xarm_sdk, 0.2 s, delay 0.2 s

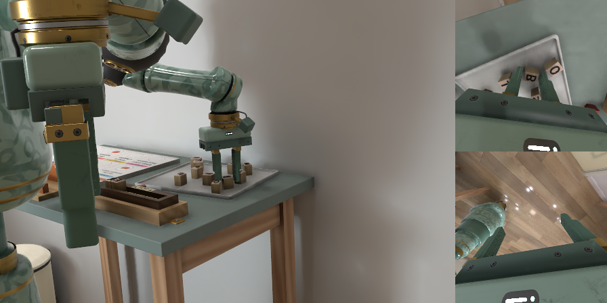R 247 -652 246, 0 0 -100, 0 -100 0, 110. L 513 145 30, 0 0 -100, -98 -19 0, 33. Base. Camera 277 -1081 373, 19 96 -22, 98 -20 -6
right.set_servo_cartesian([246.6, -651.7, 245.5, 179.9, 0.1, 0.0])
right.set_gripper_position(850)
left.set_servo_cartesian([513.2, 145.3, 30.5, 179.9, 0.0, -79.1])
left.set_gripper_position(255)
base.move(0.0, 0.0, 0.0)

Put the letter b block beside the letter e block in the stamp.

right.set_servo_cartesian([246.6, -651.8, 245.4, 179.9, 0.0, 0.0])
left.set_servo_cartesian([513.1, 145.8, 30.6, 180.0, -0.4, -79.1])
left.set_gripper_position(0)
base.move(-0.1, 0.1, 0.0)
